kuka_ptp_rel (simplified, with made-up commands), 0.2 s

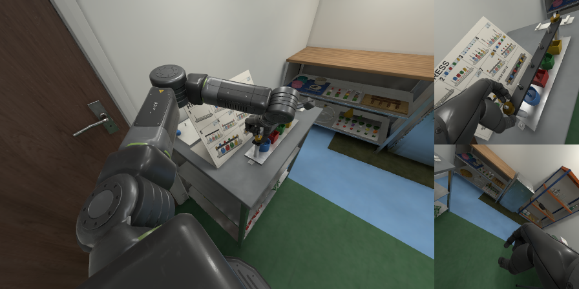R joints 140 71 -103 103 -89 82 -148, 474 -370 323, 0 0 -100, 100 0 0, 12, tips 14 28 125, 15 66 126, 6 43 74, -10 41 66, -22 39 60. L joints 111 52 -106 114 66 -103 123, 478 304 127, 1 -1 -100, -43 -90 0, 35, tips 16 -22 124, 24 -72 125, 6 -71 125, -10 -40 66, -22 -40 59. Torso joints 229. Base. Head 50 41. Camera 97 64 519, 42 58 -70, 76 -64 -8

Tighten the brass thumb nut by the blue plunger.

R: PTP_REL {A1 -0.76, A2 0.18, A3 0.03, A4 0.25, A5 -0.33, A6 -0.42, A7 0.11}
L: PTP_REL {A1 4.27, A2 -7.49, A3 -8.24, A4 -9.83, A5 13.61, A6 -2.14, A7 18.36}
L: GRIP(35.4)
SET_torso({t1 3.4})
